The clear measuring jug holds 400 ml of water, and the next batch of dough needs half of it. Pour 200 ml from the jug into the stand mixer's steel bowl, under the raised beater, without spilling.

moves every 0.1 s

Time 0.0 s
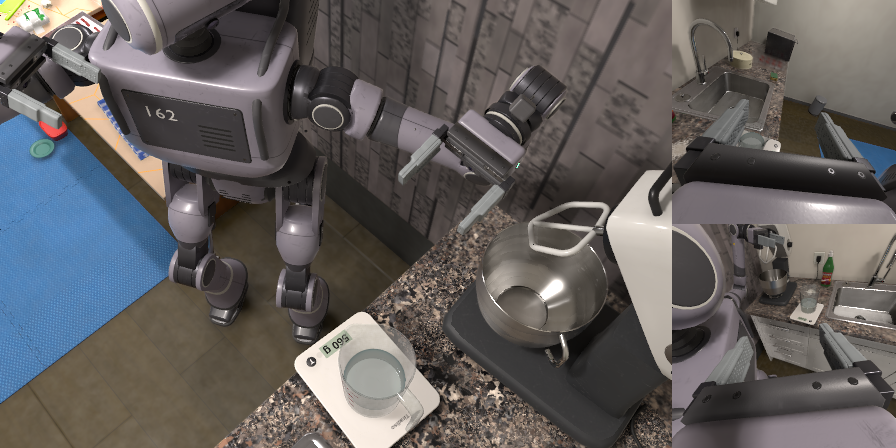C558 R405666409587537467467493406094e318706426 L531664359430524433430489570094e569719421

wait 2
L500501499501500500500
L499503497502500501500
L498505495503499501500
L498506494504499501500e498502495
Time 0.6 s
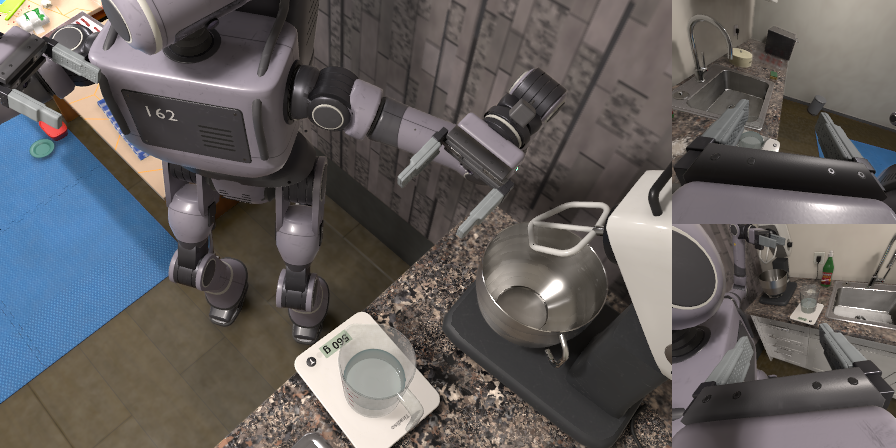C558 R405666409587537467467493406094e318706426 L531665358430525433429487570094e569719421

L497507492505499502500e497502492
L497509490506499502500e498501494
L496511488508499502500e498501494
L494512488509499502500e497501491
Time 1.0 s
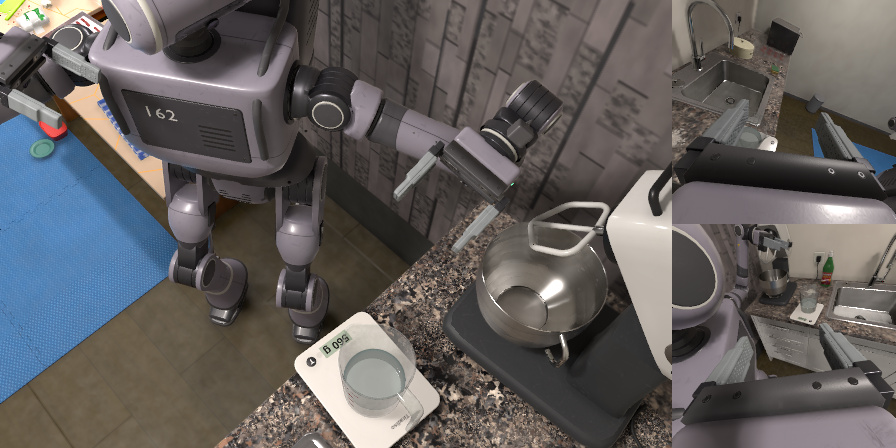C558 R405666409587537467467493406094e318706426 L530669354430529435429479567094e568719418

L493513487509498502500e497501492
L492515485510498502500e497501492
L491516484511498502500e496500489
L489517483512497502500e495500487
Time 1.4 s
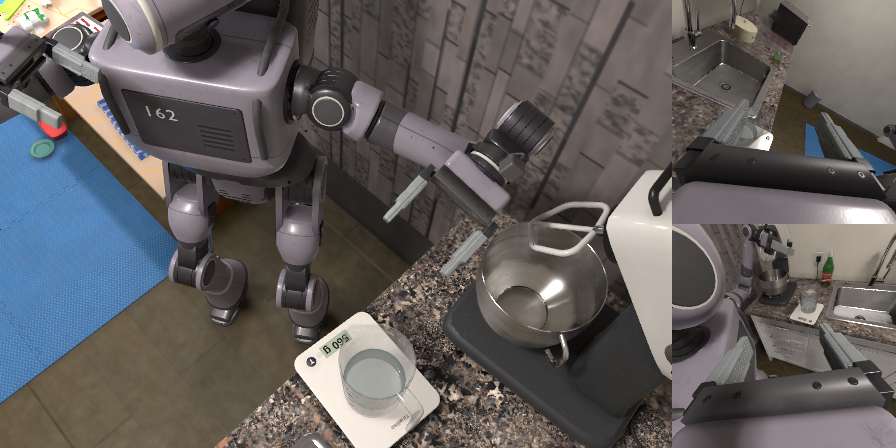C558 R405666409587537467467493406094e318706426 L526675348431537438428467561094e566719414

L488518483513497501500e495500487
L487519484513497501500e495499488
L486519484513496500500e494498486
L484519483513495499500e494497486
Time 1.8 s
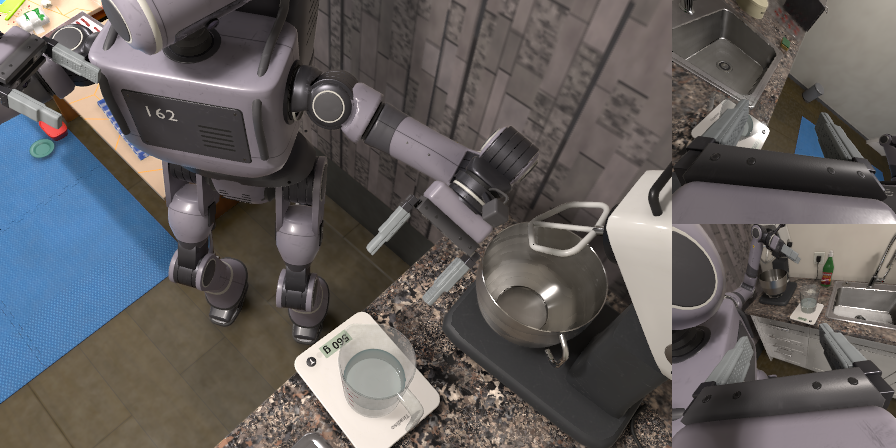C558 R405666408587537467467493406094e318706426 L521682342433546442426457551094e564719409

L483519484513495498500e494496486
L484519484513495498500e493495485
L484519485513494497500e493493485
L485520486513493496500
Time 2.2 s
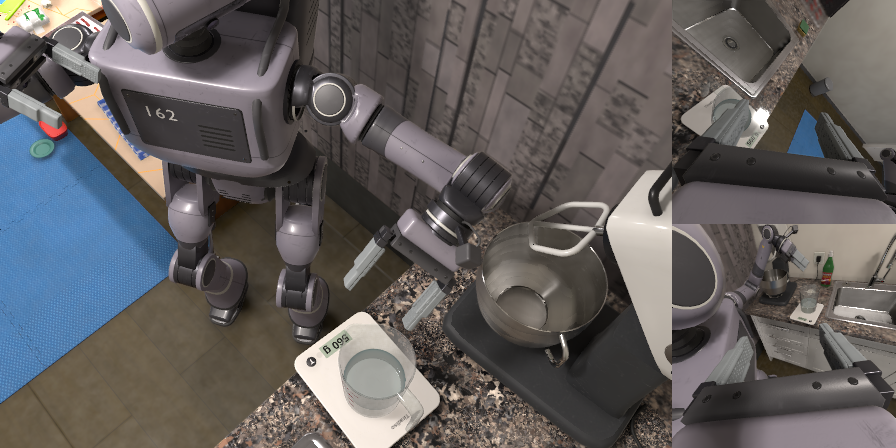C558 R405666408587537467467493406094e318706426 L514691334440561448420450534094e561716402

L485519487512492495500
L487518487511491494500e493489486
L488516488510491493500e495487489
L491515489509490492500e495487490
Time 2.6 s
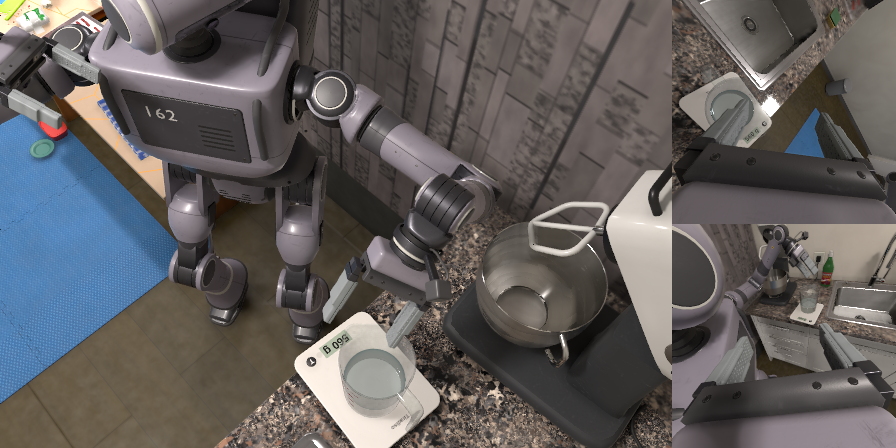C558 R405666408587537467467493406094e318706426 L508699329452574453413453515094e558712396

L493514490508489492500e493486488
L495514490507488491500e494486490
L498512491506488491500e496484493
L501510492505488490500e496482493
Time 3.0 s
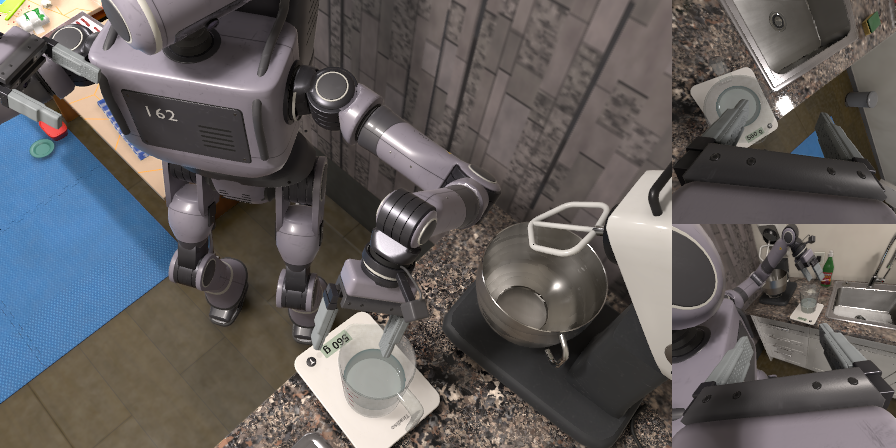C558 R405666408587537467467493406094e318706426 L505705325470584455407465495094e555705392

L504508492503487490500e496485494
Re500500500 L506507493502487490500e495485494
Re500500500 L507505493501487491500e496484496
L510503494501487491500e496483497
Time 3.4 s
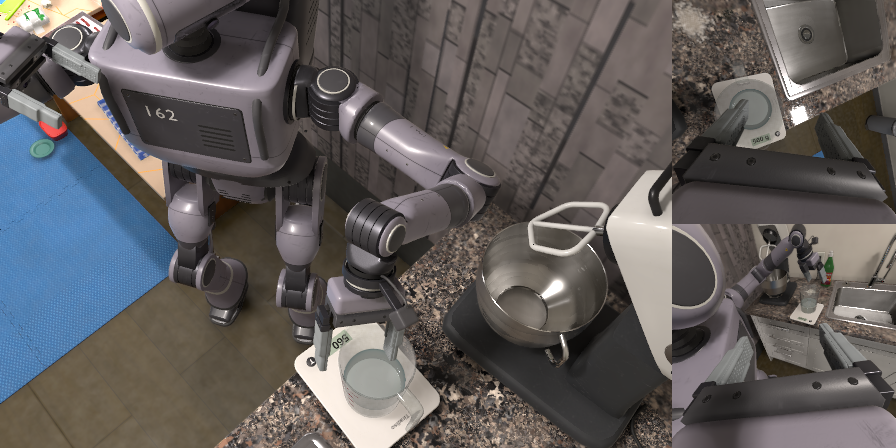C558 R405666408587537467467493406094e318706426 L507708322489589455405477478094e553698390

L511501495500487491500e497484498
L512500495499487491500e497487498
L513499496498488492500e498486500
L514499496498489493500e499488501
